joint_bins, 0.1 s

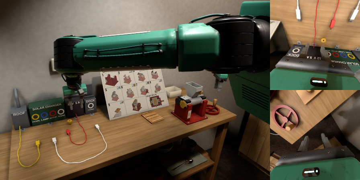R joints 78 43 -101 76 -95 68 -36, 670 -336 956, 1 0 -100, 94 -33 1, 46. L joints 75 61 -100 64 93 -57 9, 652 592 956, 16 0 -99, -10 100 -2, 41. Torso joints 811. Base. Camera -281 598 1447, 86 -31 -40, -32 -95 3

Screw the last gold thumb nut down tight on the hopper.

128 128 128 128 128 128 128 106 124 124 128 116 132 131 130 96 129 128 128 128
